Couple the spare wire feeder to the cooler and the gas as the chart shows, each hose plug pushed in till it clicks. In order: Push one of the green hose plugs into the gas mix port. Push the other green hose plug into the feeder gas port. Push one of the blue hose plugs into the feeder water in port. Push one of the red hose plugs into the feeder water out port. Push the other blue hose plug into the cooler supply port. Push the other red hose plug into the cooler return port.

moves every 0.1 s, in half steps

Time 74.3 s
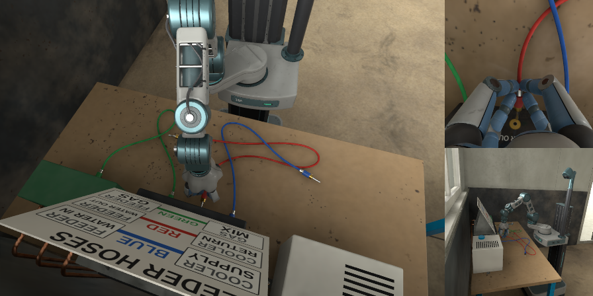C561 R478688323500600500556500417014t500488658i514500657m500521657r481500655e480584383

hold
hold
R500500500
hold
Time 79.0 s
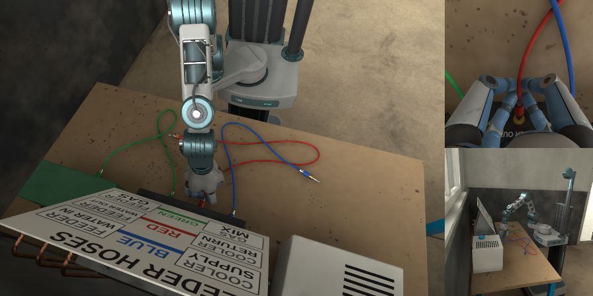C561 R477690319496599488545491411016t500483657i517500657m500518656r485500656e480584386

R491498475t500501499i498500499m500502501r500500501
R491498471t500507496i489500495m500494497r509500496
R491498469t500512494i482500491m500488493r516500492
R491498473m500487493r517500491
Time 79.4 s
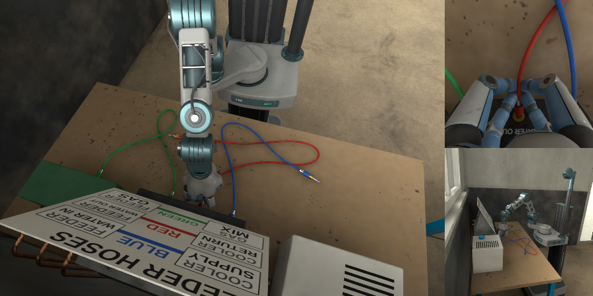C561 R476690316496599488545491411012t500485656i514500656m500516656r485500656e480585383

R492498479i485500492r516500491
Rr515500492
Ri487500493
Rt500508496m500489494
Rr514500492
R494498484t500506497i490500495m500492495r511500494
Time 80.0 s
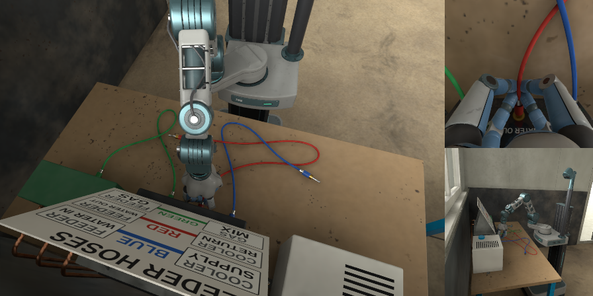C561 R476690316496599488545492411011t500486656i513500655m500515655r486500656e480585383

R497498494t500497500i501500499m500501499r500500498
R503494506t500486502i514500502m500512502r488500501
R508484519t500483502i518500502m500516502r483500502
R513468529t500483502i519500503m500517503r482500502
